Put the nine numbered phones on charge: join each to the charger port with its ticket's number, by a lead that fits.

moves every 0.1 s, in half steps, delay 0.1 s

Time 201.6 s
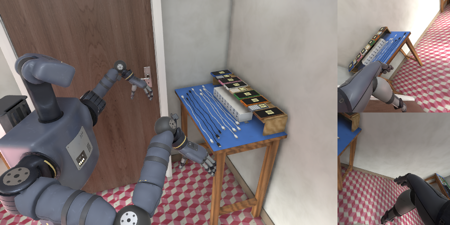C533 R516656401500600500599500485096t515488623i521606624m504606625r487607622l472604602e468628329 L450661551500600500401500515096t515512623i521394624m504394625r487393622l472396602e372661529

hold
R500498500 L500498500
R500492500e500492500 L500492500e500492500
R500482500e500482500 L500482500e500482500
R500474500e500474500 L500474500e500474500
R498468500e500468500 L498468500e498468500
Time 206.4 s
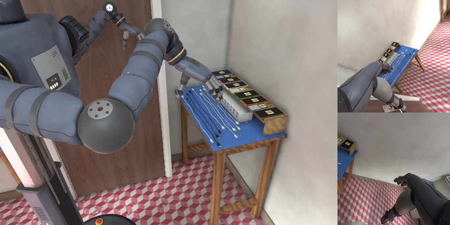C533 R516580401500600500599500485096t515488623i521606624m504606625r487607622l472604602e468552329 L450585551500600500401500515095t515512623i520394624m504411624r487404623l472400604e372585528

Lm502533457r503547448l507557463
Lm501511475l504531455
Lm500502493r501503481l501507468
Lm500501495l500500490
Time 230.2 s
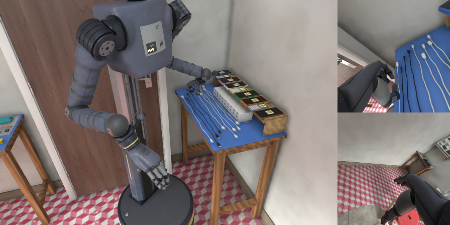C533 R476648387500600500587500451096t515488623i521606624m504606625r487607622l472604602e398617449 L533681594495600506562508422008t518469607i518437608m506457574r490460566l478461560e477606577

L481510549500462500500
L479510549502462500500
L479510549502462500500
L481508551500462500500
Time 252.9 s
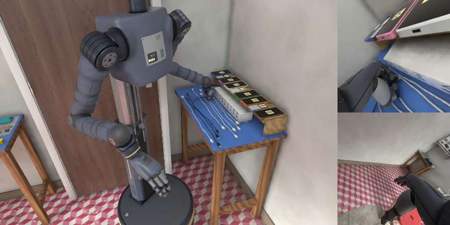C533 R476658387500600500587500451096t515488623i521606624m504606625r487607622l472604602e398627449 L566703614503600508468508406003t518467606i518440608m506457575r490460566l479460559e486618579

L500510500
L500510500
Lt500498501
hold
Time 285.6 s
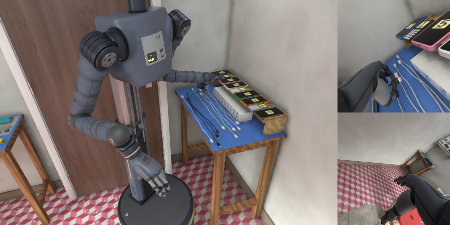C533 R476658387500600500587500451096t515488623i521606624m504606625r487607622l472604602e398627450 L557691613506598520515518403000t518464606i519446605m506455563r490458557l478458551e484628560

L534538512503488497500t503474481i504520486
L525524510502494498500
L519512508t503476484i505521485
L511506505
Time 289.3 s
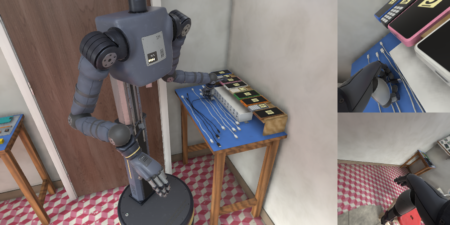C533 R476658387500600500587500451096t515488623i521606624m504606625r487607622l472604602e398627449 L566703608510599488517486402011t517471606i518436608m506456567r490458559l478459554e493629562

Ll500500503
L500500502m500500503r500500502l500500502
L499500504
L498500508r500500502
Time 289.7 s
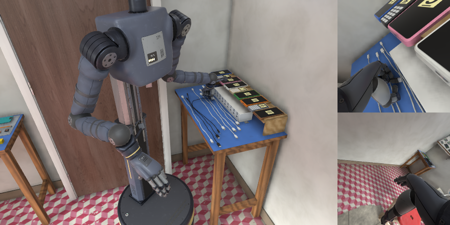C533 R476658387500600500587500451096t515488623i521606624m504606625r487607622l472604602e398627449 L566703608510599488517486402011t518471607i518435608m506457573r490459562l478460558e493629562

L498500510r500500502l500500501
L497500512r500500502
L497498512r500500502
L498490508509502506500l501501501
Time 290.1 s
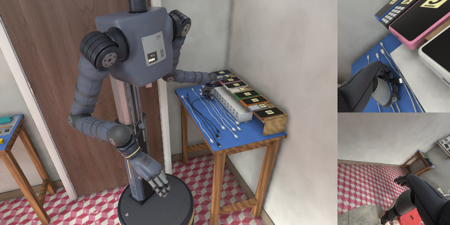C533 R476658387500600500587500451096t515488623i521606624m504606625r487607622l472604602e398627449 L566703610510599488517486402011t518471607i518435608m506457574r490459565l478460559e493629563

L497482503518506510500r500501501
L486472489528510512500
L472466479532510513500e465496490
L475474482521506509500
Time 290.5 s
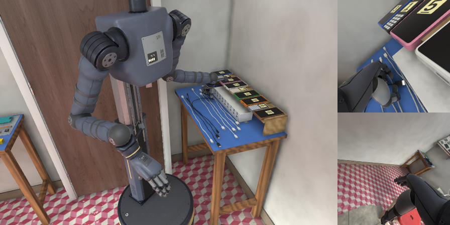C533 R477658387500600500587500451096t515488623i521606624m504606625r487607622l472604602e398627449 L563699610502600502512502401011t518471607i518435608m506457574r490460566l479461560e489629562

L487488493507502504500
hold
hold
hold
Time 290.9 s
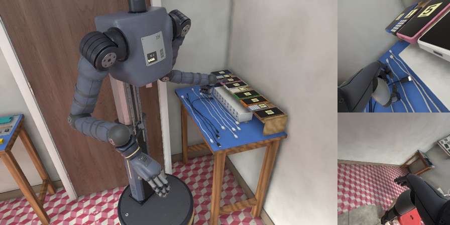C533 R476658387500600500587500451096t515488623i521606624m504606625r487607622l472604602e398627449 L561696609499600509510509401011t518471607i518435608m506457574r490460566l479461560e488628562

hold
L508506502500512500500
L517514506498526500500e497484532
L521518509498530500500e497474551
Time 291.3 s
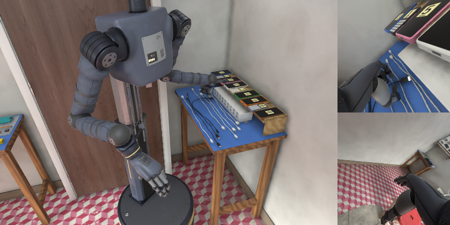C533 R476658387500600500587500451096t515488623i521606624m504606625r487607622l472604602e398627450 L562697609500600508505508400011t518471607i518435608m506457574r490460566l479461560e487627564

L517522508498528502500e498472555
L513524505498524500500e503478544
L509522504498518500500e504484528
L506518501500510500500e508494512
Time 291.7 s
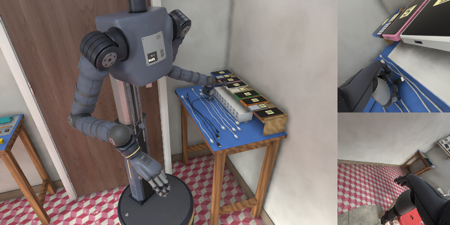C533 R476658387500600500587500451096t515488623i521606624m504606625r487607622l472604602e398627450 L566702611501600507485507401011t518471607i518435608m506457574r490460566l479461560e488622573

L502516500500504500500
hold
hold
hold
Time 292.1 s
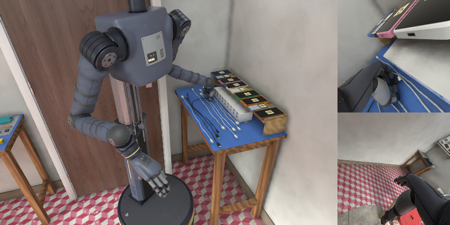C533 R476658387500600500587500451096t515488623i521606624m504606625r487607622l472604602e398627450 L566704611501600507482507402010t517471606i518435608m506457574r490460566l479461560e489622574

L500508500t501496500i501504500
Li501505500
hold
Li500505500
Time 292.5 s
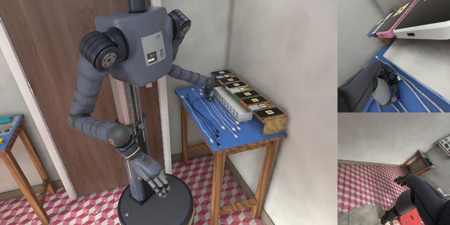C533 R476658387500600500587500451096t515488623i521606624m504606625r487607622l472604602e398627450 L566704611501600506482507402007t517469606i518439608m506457574r490460566l479461560e489622574

L499508504i500505500
Lt501497501i500505500
Lt501499500i500502499
Lt501495499i501505498m500500498r500499498l500499498
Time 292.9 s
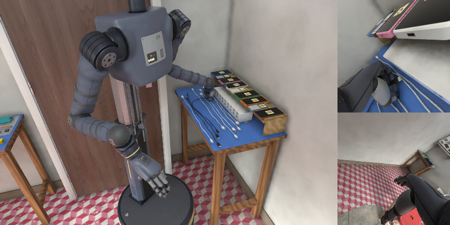C533 R476658387500600500587500451096t515488623i521606624m504606625r487607622l472604602e398627450 L566704611502600507482507402004t517468606i518442608m506457574r490460566l479461560e489622574

L498506502t501491497i501508496m500500497r500500497l501500497
L498494502t502487495i503512493m500500497r500500497l501500497
L498482502502496500500t502486493i503513492m500500497r500500497l501500497
L498478502505486497500t502486493i501514492m500500497r500500497
L498482500508476493500m500500497r500500497l500500498e508506493
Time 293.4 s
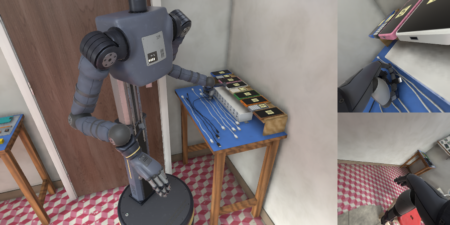C533 R477658387500600500587500451096t515488623i521606624m504606625r487607622l472604602e398627450 L566702611502600508486508401002t517467606i519444607m507457569r490460562l479461555e488622573

L498486500512470492500m500500497r500500497l500500498e515506497
L500490500512468492500t502485491m500500497l500500498e519510490
L498492502512468492500i502511493m500500497r500499497l500499498e519516480
L495494505512470492500e518512485
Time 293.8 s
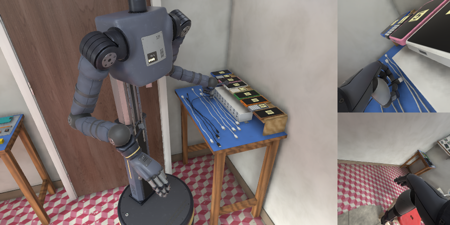C533 R476658387500600500587500451096t515488623i521606624m504606625r487607622l472604602e398627450 L566699611505599516506515401001t518467608i519446606m507457566r491460559l479461553e490624572

L490494510510476494500t501484490i501509496m500499498l500499499
L486494515505482497500i500510496r499499499l500499499
L493498515502490498500
L503500513
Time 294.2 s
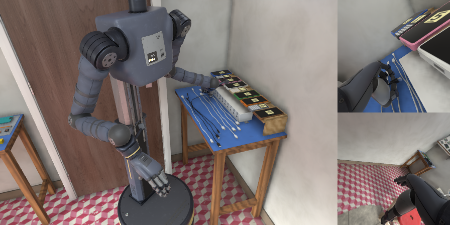C533 R476658387500600500587500451096t515488623i521606624m504606625r487607622l472604602e398627450 L563698614505597522523520405000t517464606i520446607m507456563r490459557l478459552e493626570

L508500508t503487493i502511493m500499499r500498499l500499499
L505500505
hold
hold
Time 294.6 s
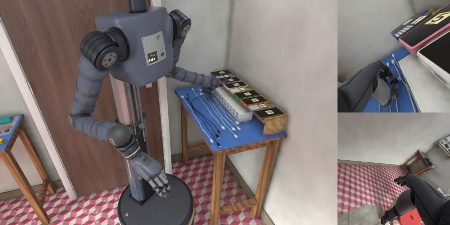C533 R477658387500600500587500451096t515488623i521606624m504606625r487607622l472604602e398627450 L565698616505597522523521405000t517464606i519446607m507455562r490457556l478458551e494626570

hold
hold
L501486496
L500472492498502500500t502489494i502510494
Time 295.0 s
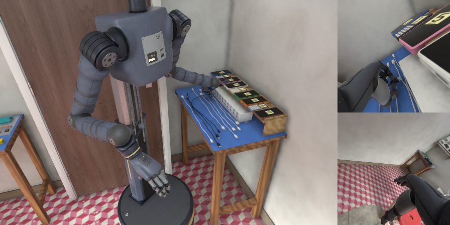C533 R476658387500600500587500451096t515488623i521606624m504606625r487607622l472604602e398627450 L565697615505597522523521405000t517464606i519446607m507455562r490457556l478458551e493626570

L500468484488510499500t502491495i502508495
L499474477477520501500t502492496i502507496e466478525
L498488471473524500500i500507496e467474530
L501502467471526500500t501493497i499506497e475472531
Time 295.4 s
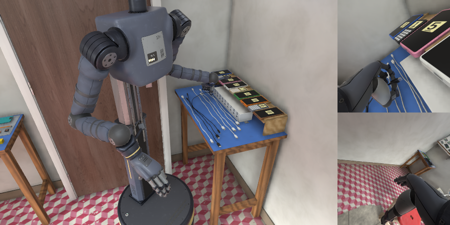C533 R476658387500600500587500451096t515488623i521606624m504606625r487607622l472604602e398627450 L565692611506599511514510402000t518464606i521447607m507455562r490457556l478458551e489623573

L500520471471526502500e484476527
L500532480473524500500t501494497i501505497e491480523
L499540487480518500500
L500538492486512499500
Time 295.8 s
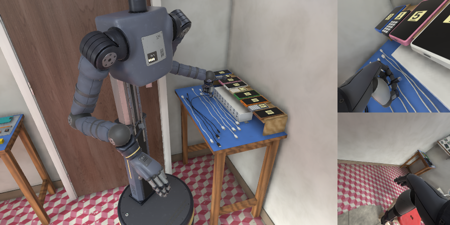C533 R476658387500600500587500451096t515488623i521606624m504606625r487607622l472604602e398627450 L565698605506599489495489401000t518465606i519446607m507455562r490457556l478458551e485618579

L501532494492506500500
L500524498
L500512500
hold
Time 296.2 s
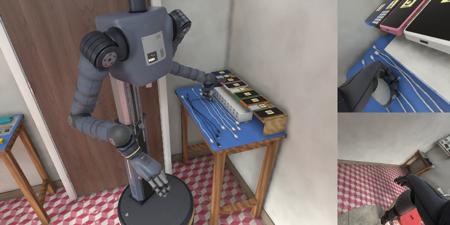C533 R476658387500600500587500451096t515488623i521606624m504606625r487607622l472604602e398627450 L565703604506599485492486401000t518465606i519446607m507455562r490457556l478458551e486619578

hold
Lt501496498i500504498
Lt500499499i500501499
Lt500501500i500499500
Lt500502500i500498500
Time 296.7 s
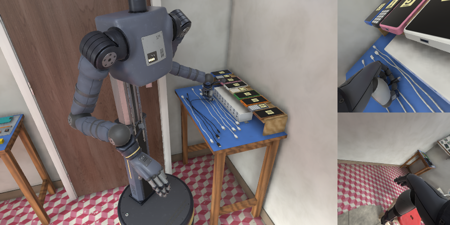C533 R476658387500600500587500451096t515488623i521606624m504606625r487607622l472604602e398627450 L565703604506599485492486401000t518466606i519446607m507455562r490457556l478458551e486619578

Lt500503500i500497500
Lt500504500i500496500
Lt500506500i499491500m500501505r500502504l500502504
Lt500503500m500502507r500501503l500501503
